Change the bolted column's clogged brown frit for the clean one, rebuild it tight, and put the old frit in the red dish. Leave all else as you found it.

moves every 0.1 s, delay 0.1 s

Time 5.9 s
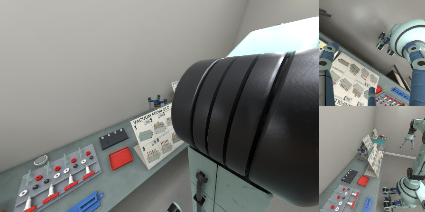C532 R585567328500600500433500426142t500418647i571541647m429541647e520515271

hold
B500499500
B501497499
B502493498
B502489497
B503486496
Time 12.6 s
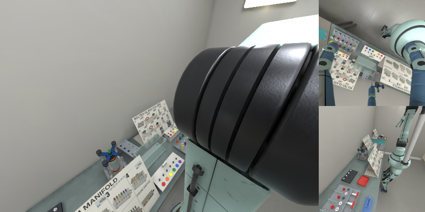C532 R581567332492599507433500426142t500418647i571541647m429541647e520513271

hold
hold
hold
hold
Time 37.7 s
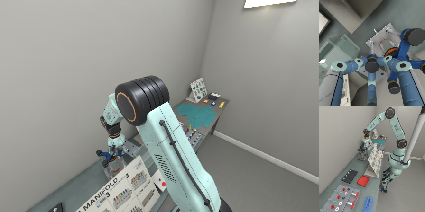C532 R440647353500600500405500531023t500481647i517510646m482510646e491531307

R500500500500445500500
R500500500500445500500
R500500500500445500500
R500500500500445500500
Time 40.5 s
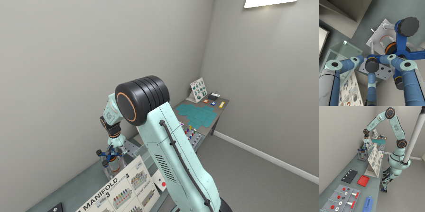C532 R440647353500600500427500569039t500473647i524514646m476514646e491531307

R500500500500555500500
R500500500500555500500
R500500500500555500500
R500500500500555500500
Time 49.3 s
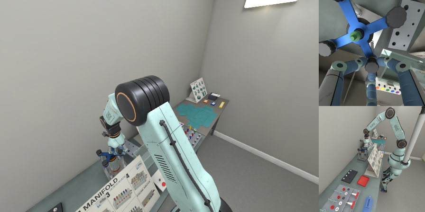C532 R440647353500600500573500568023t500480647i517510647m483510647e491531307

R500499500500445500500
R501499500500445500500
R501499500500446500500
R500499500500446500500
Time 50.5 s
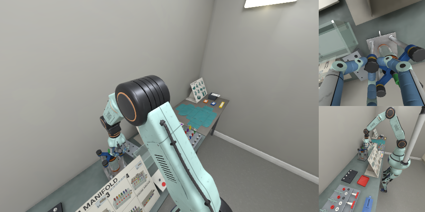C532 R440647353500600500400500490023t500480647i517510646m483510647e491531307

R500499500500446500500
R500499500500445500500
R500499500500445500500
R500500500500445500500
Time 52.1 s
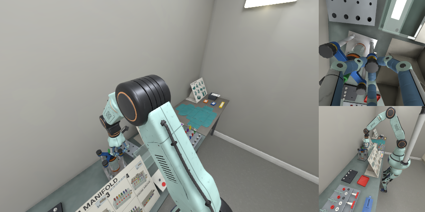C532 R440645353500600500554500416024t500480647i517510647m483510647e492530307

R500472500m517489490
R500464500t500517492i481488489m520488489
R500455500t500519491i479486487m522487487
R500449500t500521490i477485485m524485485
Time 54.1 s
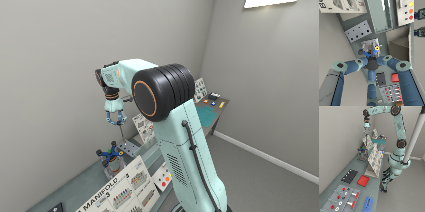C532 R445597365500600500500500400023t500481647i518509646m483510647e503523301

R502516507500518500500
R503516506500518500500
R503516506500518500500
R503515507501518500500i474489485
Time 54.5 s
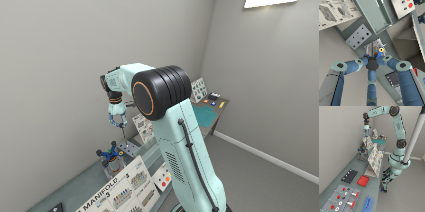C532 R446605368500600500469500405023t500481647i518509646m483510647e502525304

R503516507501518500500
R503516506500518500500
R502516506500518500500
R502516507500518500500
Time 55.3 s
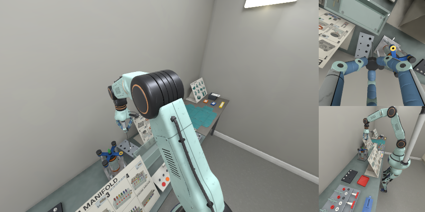C532 R448618374500600500426500433023t500482646i517510646m483510647e499528309

R502516504500518500500
R502516504501518500500
R502517503500518500500
R501517502500518500500
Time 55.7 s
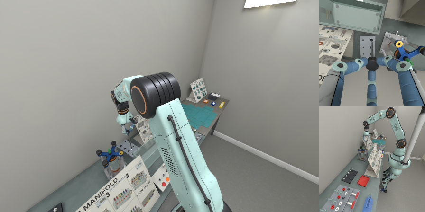C532 R449626376500600500410500456023t500482646i517510646m483510647e498530312

R500517502500518500500i474490485m526487484
R500516501500517500500
R501509500500510500500
hold
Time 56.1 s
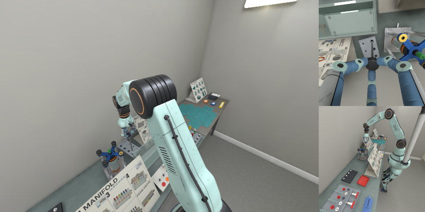C532 R449633377500600500402500480023t500482646i517510646m482510647e497532315

hold
R500500500
R499501500
R499506501
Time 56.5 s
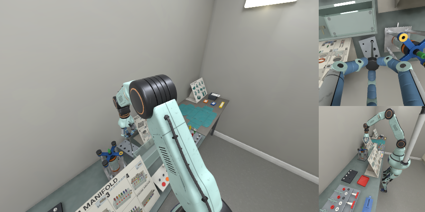C532 R449633377500600500402500481023t500482646i517510646m482510647e496532315

R498511502
R498512501
R499510500
R500509500
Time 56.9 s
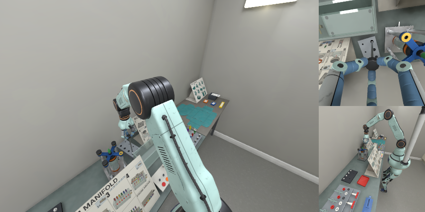C532 R449638377500600500402500481023t500482646i517510646m482510647e495534316

R500508500
hold
R500501500
Rt500518491i474490485m527487483
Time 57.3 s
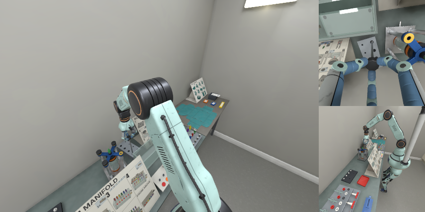C532 R448640377500600500402500481023t500482646i517510646m482510647e494535317

hold
R500501500
R501506500
R502512499
R502515499
R502514499
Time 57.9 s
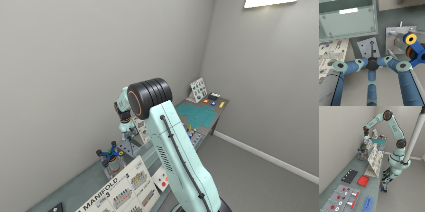C532 R449643377500600500402500481023t500482646i517510646m482510647e494536318

R502510499
R502507499501501501500
R505505496502501503500
R508502494503500505500
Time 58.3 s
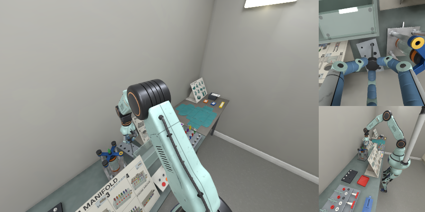C532 R450649376499600501402499482023t500482646i517510646m482510647e494536319

R510501492504500507500
R511501492504500507500
R511502493504500506500t500517492i474490485m528488483
R511502493504500506500
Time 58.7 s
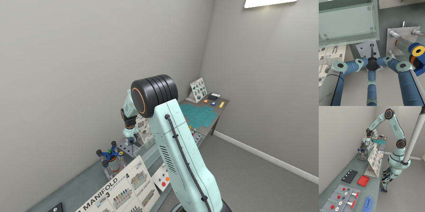C532 R453649374490599506402492481023t500482646i517510646m482510647e498532315

R511502492504500507500
R510502493504500506500t500513494i480492490m522490488
R507501496503500503500t500504498i493497497m508496497
Rt500499500i501500500m499500500
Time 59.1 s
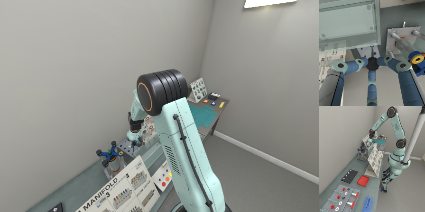C532 R458650371481597512403483480023t500482646i517511646m483511647e503528312

Rt500497500i502502500m497501500
Rt500495500i503503500m496502500
Rt500492499i506504499m494503499
Rt500493500i505502500
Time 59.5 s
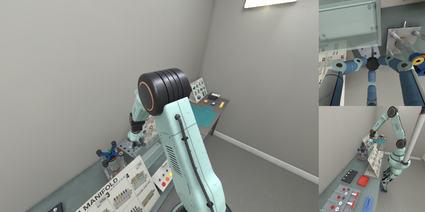C532 R458650371480597513404483480029t500479647i520512647m480512647e503527311

Rt500496500i503501500m498501500
hold
hold
R500493500
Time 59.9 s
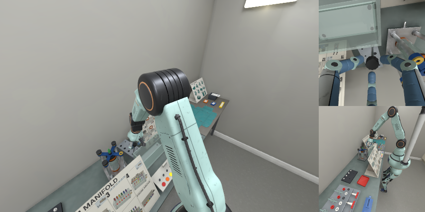C532 R458650371480597513404483480039t500473646i524514646m476514647e503527311

R499486500
R498478500
R496474499499501500500
R490475497498505500500
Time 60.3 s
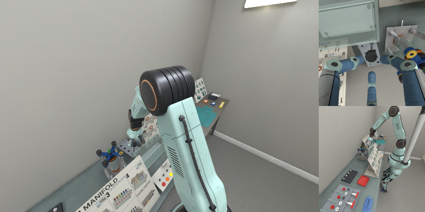C532 R458643370480597513403483480039t500473646i524514646m476514647e505525308

R482480494496510499500
R476485493496513499500
R473491492496514499500
R472495491496513498500
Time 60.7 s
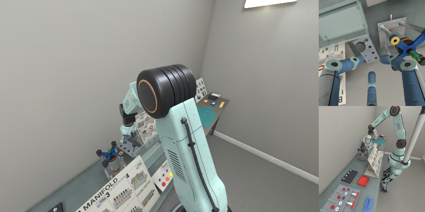C532 R450635368483598511401484497039t500473646i524514646m476514647e504524305

R471497491496513498500
R471499491496514499500
R471500491496513499500
R471500491496513498500
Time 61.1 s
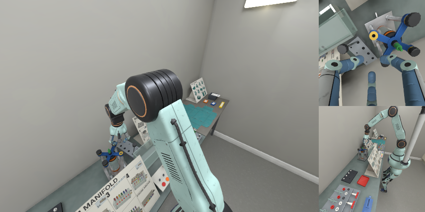C532 R435634363489599508403487520039t500473646i524514646m476514647e496528306

R471500491497513498500
R471500491497514499500
R472500491497514499500
R472500491497513498500
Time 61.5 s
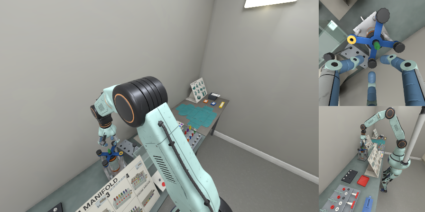C532 R425633360493600505408491538039t500473646i524514646m476514647e490531307

R471501491497513498500
R470501490497513498500
R472501491498513498500
R477504493498514497500
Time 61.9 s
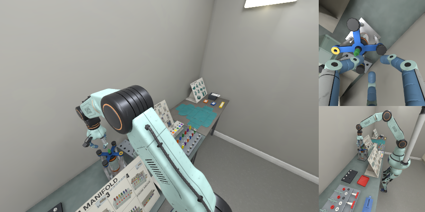C532 R412634355497600502417496556039t500473646i524514646m476514647e481538308

R483507495498513498500
R491505497499508499500
hold
R500500500
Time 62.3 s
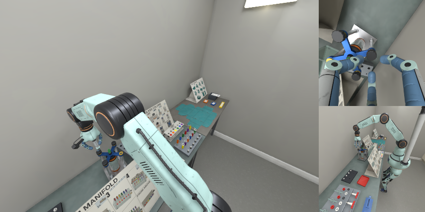C532 R406635353500600500427500568039t500473646i524514646m476514647e475544309

hold
R500501500500501500500
R500505500500506500500
R500509500500511500500
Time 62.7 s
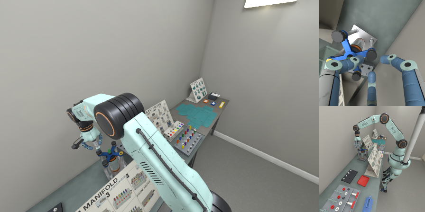C532 R406636353500600500428500570039t500473646i524514646m476514647e475544309

R501511500500514500500
R501511499500514500500
R500511499500514500500
R500511499500514500500
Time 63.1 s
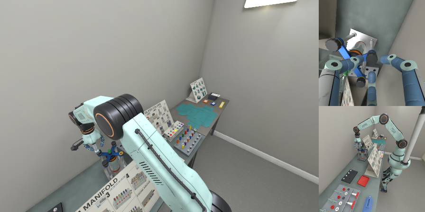C532 R406641353500600500444500583039t500473646i524514646m476514647e474545309

R500511500500514500500
R500511500500515500500
R500511500500515500500
R500510500500513501500
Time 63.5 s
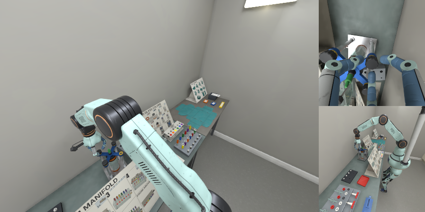C532 R406646353500600500464500593039t500473646i524514646m476514647e472547310

R500506500500508501500
hold
hold
Rt500505500i496497500m505497499
hold
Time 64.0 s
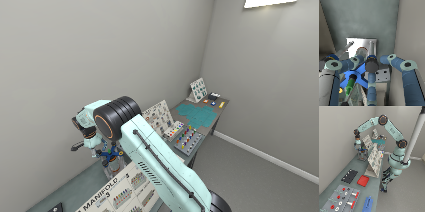C532 R406648353500600500473500596039t500473646i524514646m476514647e472547311

Rt500505500m505497500
Rt500505500i496498500m504498500
Rt500505500i496498500m504498500
Rt500499500i496498500m501500500
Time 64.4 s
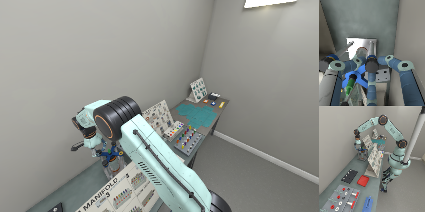C532 R406648353500600500473500596028t500478647i520511647m481511647e472547311

Rt500504498i495497498m506497498
Rt500514494i484491492m517490491
Rt500519492i480488488m522487487
Rt500517492
Rm520487488
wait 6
R499499500500478500500
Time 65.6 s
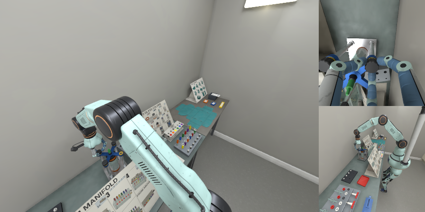C532 R406648353500600500473500596024t500480646i518510646m483510646e472547311

R499499500500456500500
R500499500500448500500
R500499500500447500500t500518491i480486487m524487486
R500499501500447500500t500521489i477485484m526486483
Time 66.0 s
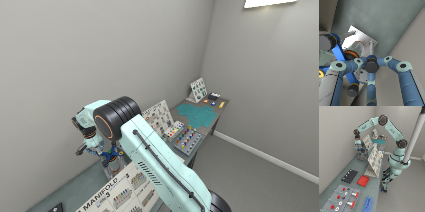C532 R406648353500600500421500562024t500480646i517511646m482509646e472548311

R500499501500447500500t500523488i475483482m528484481
R500499500500448500500
R500499500500447500500m528485481
R500499501500447500500
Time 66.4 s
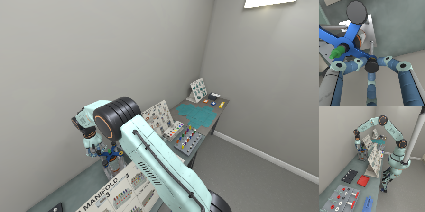C532 R406648353500600500401500487023t500480646i517510646m483509646e472548311

R500499501500447500500
R500499500500447501500
R500499500500448501500
R500499500500447500500
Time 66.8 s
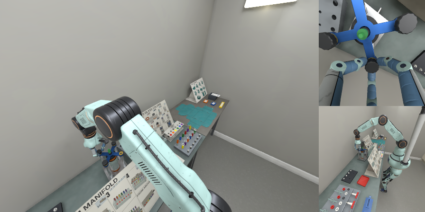C532 R406648353500600500441500419023t500481646i517510646m483509646e472548311

R500499500500447500500
R500499500500447500500
R500499500500448500500
R500499500500448500500
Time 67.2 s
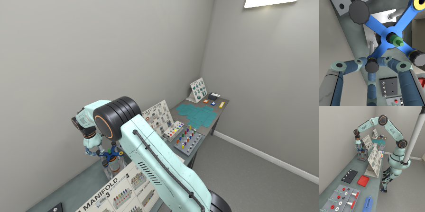C532 R406648353500600500516500401023t500481646i517510646m483510646e472548311

R500499500500450500500t500517492i481486488m522488487
R500499500500466500500t500506498i493495497m508496497
R500499500500489500500t500499500i501500500m499500500
R500499500500518500500t500497500i503501500m497501500
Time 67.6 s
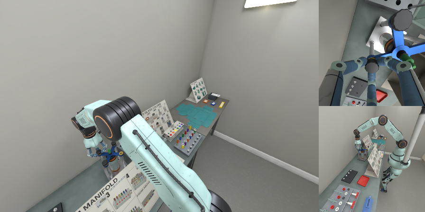C532 R406647353500600500569500427025t500480647i517511646m482510647e472548311

R500500500500543500500t500495500i504502500m496502500
R500500500500553500500t500494499i505503499m495503499
R500500500500555500500t500495500i504503500m496503500
R500500500500555500500i503501500
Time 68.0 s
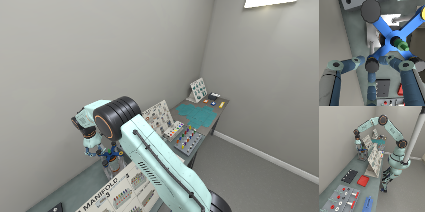C532 R406647353500600500513500401035t500474646i522513646m478512646e472547311

R500500500500554500500
R500500500500555500500
R500500500500556500500
R500500500500555500500
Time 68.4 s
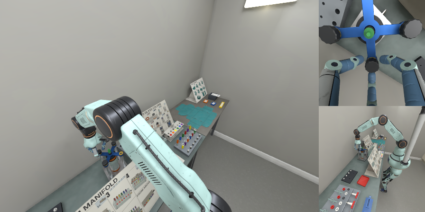C532 R406647353500600500435500424039t500472646i524513646m476514647e472547311

R500500500500555500500
R500500500500555500500
R500500500500555500500
R500500500499555500500
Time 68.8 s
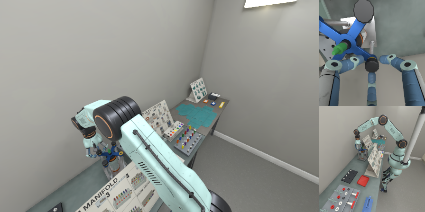C532 R406647353500600500400500497039t500472646i524513646m476514647e472547311

R500500500499556500500
R500500501500555500500
R500500500500555500500
R500500500500555500500
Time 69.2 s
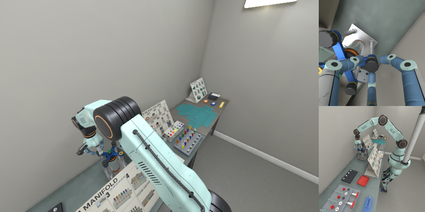C532 R406647353500600500431500572039t500472646i524513646m476514647e472548311

R500500500500556500500
R500500500500555500500
R500500500500555500500
R500500500500555500500
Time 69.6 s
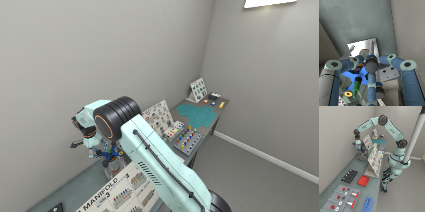C532 R406647353500600500507500600039t500472646i524513646m476514647e472548311

R500500500500555500500
R500500500500555500500
R500500500500556500500
R500500500500555500500
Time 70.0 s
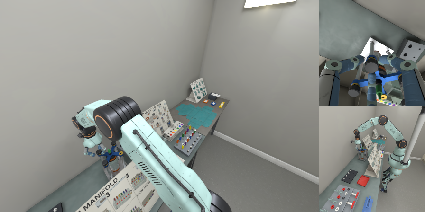C532 R406647353500600500579500561039t500472646i524513646m476514647e472547311

R500500500500555500500t500505500i496498500m504498500
R500500500500555500500
R500500500500551499500t500505500m504498500
R500500500500532499500t500505500i496498500m504497500
